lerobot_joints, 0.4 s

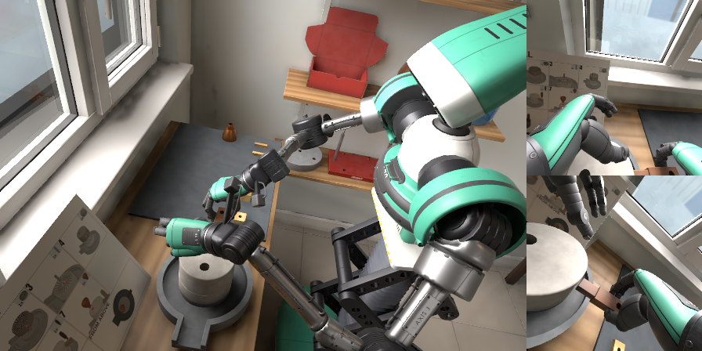R joints 56 17 -65 103 18 -95 69, 496 20 130, 3 0 -100, 100 -8 3, 20, tips 16 29 124, 23 64 125, 7 64 125, -10 42 56, -22 42 51. L joints 30 36 -17 109 51 -63 53, 565 140 216, 13 -70 -71, -98 -17 0, 65, tips 15 -6 124, 23 -87 126, 6 -87 125, -10 -40 66, -21 -39 59. Torso joints 289. Base. Camera 454 682 849, -6 -76 -64, -99 -5 14
{"right_j1.pos": 56.2, "right_j2.pos": 17.2, "right_j3.pos": -65.1, "right_j4.pos": 103.2, "right_j5.pos": 17.9, "right_j6.pos": -95.5, "right_j7.pos": 69.2, "right_grip.pos": 21, "right_thumb_x.pos": 15.5, "right_thumb_y.pos": 28.7, "right_thumb_z.pos": 124.2, "right_index_x.pos": 23.4, "right_index_y.pos": 64.0, "right_index_z.pos": 125.4, "right_middle_x.pos": 7.2, "right_middle_y.pos": 64.0, "right_middle_z.pos": 125.0, "right_ring_x.pos": -9.6, "right_ring_y.pos": 42.1, "right_ring_z.pos": 55.9, "right_little_x.pos": -21.9, "right_little_y.pos": 41.6, "right_little_z.pos": 50.7, "left_j1.pos": 29.8, "left_j2.pos": 36.2, "left_j3.pos": -16.5, "left_j4.pos": 108.6, "left_j5.pos": 51.3, "left_j6.pos": -62.9, "left_j7.pos": 53.3, "left_grip.pos": 68, "left_thumb_x.pos": 15.3, "left_thumb_y.pos": -6.3, "left_thumb_z.pos": 124.3, "left_index_x.pos": 23.4, "left_index_y.pos": -86.9, "left_index_z.pos": 125.6, "left_middle_x.pos": 6.1, "left_middle_y.pos": -86.6, "left_middle_z.pos": 125.2, "left_ring_x.pos": -10.1, "left_ring_y.pos": -40.1, "left_ring_z.pos": 65.7, "left_little_x.pos": -21.0, "left_little_y.pos": -39.0, "left_little_z.pos": 59.1, "t1.pos": 288.8, "forward.pos": 0.0, "left.pos": 0.0, "turn_left.pos": 0.0}

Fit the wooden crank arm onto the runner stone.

{"right_j1.pos": 56.5, "right_j2.pos": 16.0, "right_j3.pos": -65.3, "right_j4.pos": 102.2, "right_j5.pos": 17.6, "right_j6.pos": -95.6, "right_j7.pos": 69.3, "right_grip.pos": 6, "right_thumb_x.pos": 18.0, "right_thumb_y.pos": 52.9, "right_thumb_z.pos": 115.8, "right_index_x.pos": 21.6, "right_index_y.pos": 51.5, "right_index_z.pos": 121.6, "right_middle_x.pos": 5.2, "right_middle_y.pos": 51.0, "right_middle_z.pos": 120.0, "right_ring_x.pos": -10.6, "right_ring_y.pos": 43.1, "right_ring_z.pos": 56.0, "right_little_x.pos": -21.6, "right_little_y.pos": 41.6, "right_little_z.pos": 50.7, "left_j1.pos": 29.8, "left_j2.pos": 36.2, "left_j3.pos": -16.5, "left_j4.pos": 108.6, "left_j5.pos": 51.3, "left_j6.pos": -62.8, "left_j7.pos": 53.3, "left_grip.pos": 68, "left_thumb_x.pos": 15.3, "left_thumb_y.pos": -6.4, "left_thumb_z.pos": 124.3, "left_index_x.pos": 23.3, "left_index_y.pos": -87.1, "left_index_z.pos": 125.6, "left_middle_x.pos": 6.0, "left_middle_y.pos": -86.2, "left_middle_z.pos": 125.1, "left_ring_x.pos": -10.2, "left_ring_y.pos": -40.3, "left_ring_z.pos": 66.3, "left_little_x.pos": -21.1, "left_little_y.pos": -39.2, "left_little_z.pos": 59.9, "t1.pos": 288.8, "forward.pos": -0.1, "left.pos": 0.0, "turn_left.pos": 0.0}
